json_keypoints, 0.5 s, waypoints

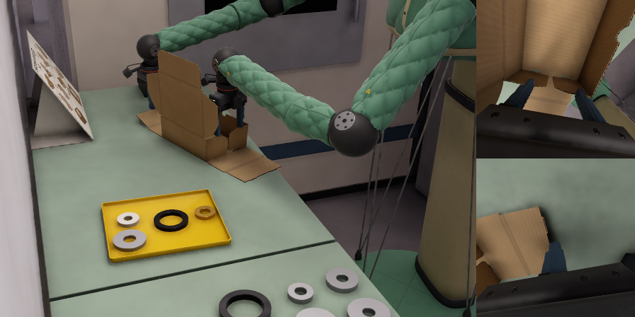R 879 -370 37, 1 0 -100, 52 -85 0, 0. L 663 -37 89, -2 -1 -100, -85 -53 2, 81. Base. Camera 929 1638 875, -15 -87 -47, -99 17 1
{"right": {"points": [878.5, -370.1, 156.8, 874.3, -361.4, 36.8, 884.7, -378.5, 36.9]}, "left": {"points": [666.0, -35.9, 208.6, 620.8, -63.9, 89.8, 706.1, -10.4, 87.4]}, "base": [0.0, 0.0, 0.000]}

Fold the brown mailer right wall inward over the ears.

{"right": {"points": [882.7, -377.0, 134.5, 878.0, -367.9, 14.6, 888.7, -385.3, 14.5]}, "left": {"points": [660.4, -37.9, 194.5, 616.7, -64.7, 74.7, 702.7, -10.7, 74.3]}}
